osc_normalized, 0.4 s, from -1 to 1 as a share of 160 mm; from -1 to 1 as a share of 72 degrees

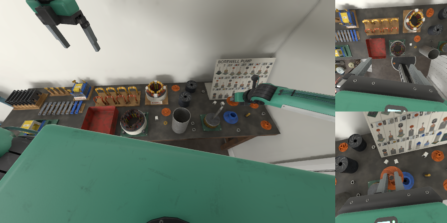R 595 -316 196, 50 10 -86, 19 -98 0, 19. L 460 385 526, 0 0 -100, 0 -100 0, 110. Base. Camera 120 12 748, 49 9 -86, 18 -98 0

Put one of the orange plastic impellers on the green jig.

[-0.298, 0.291, 0.386, -0.001, -0.002, 0.033, 0.83, 0.000, 0.000, 0.000, 0.000, 0.000, 0.000, -1.00, 0.000, 0.000, 0.000]
